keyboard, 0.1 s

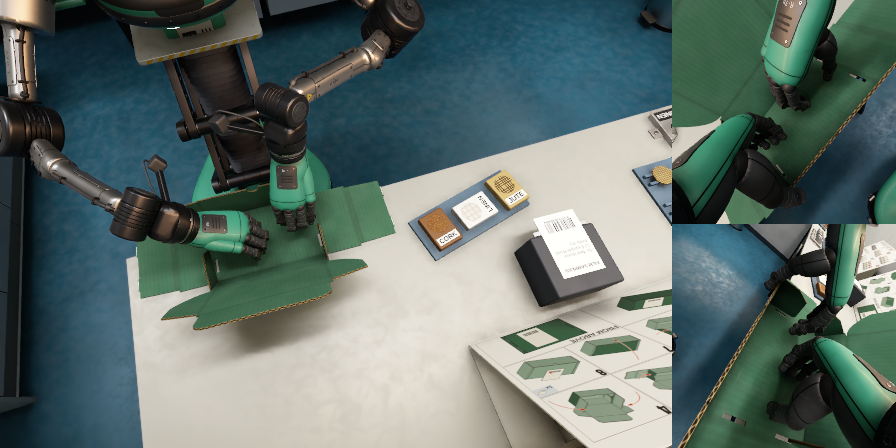R -200 697 271, 0 100 -1, 98 0 18, 43, tips 15 18 124, 21 76 125, 4 76 125, -13 77 122, -27 78 109. L -104 668 348, 2 95 30, 3 -30 95, 72, tips 15 -5 125, 21 -91 126, 4 -91 125, -13 -92 122, -28 -92 108. Base. Camera 1565, -2 92 40, 100 2 0

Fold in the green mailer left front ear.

R> z2 L> f1 s1 i1 l1 z19 thumb 0 3 0
